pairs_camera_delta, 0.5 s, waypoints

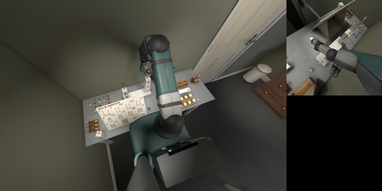R 45 -232 942, 57 23 79, -73 58 36, 0, tips 110 38 68, 20 40 112, 5 40 110. Base. Head -18 62. Camera 1028, 0 -47 -88

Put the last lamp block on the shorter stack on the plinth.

position x=-100 y=+65 z=-35 rotation rx=-4.1 ry=-7.5 rz=-16.4 grip=+1 thumb thumb_x=+0 thumb_y=+0 thumb_z=+0 index index_x=+0 index_y=+0 index_z=+0 middle middle_x=+0 middle_y=+0 middle_z=+0 | base forward=+0 left=+0 turn_left=+0.0
